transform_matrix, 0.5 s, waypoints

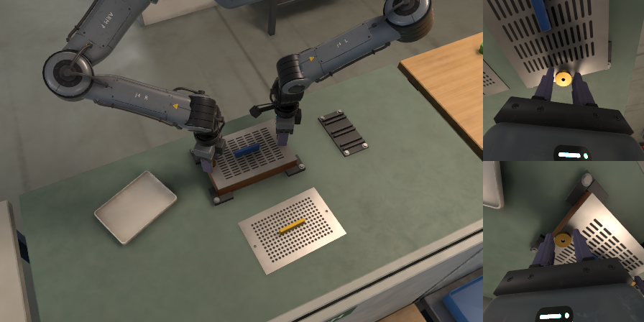R 280 -264 65, 0 1 -100, -75 66 1, 37. L 281 -30 65, -1 0 -100, -89 45 1, 37. Base. Camera 924 -452 1087, -50 22 -84, 41 91 0
right matrix: -0.662 -0.749 -0.001 0.280 -0.749 0.662 0.008 -0.264 -0.005 0.006 -1.000 0.065; gripper: 0.037
left matrix: -0.448 -0.894 -0.006 0.281 -0.894 0.448 0.002 -0.030 0.001 0.007 -1.000 0.065; gripper: 0.037
base: 0.000 0.000 0.000

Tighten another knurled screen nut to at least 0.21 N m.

right matrix: 0.347 -0.938 -0.007 0.280 -0.938 -0.347 0.004 -0.264 -0.006 0.006 -1.000 0.065
left matrix: 0.581 -0.814 0.002 0.281 -0.814 -0.581 -0.005 -0.031 0.005 0.001 -1.000 0.064
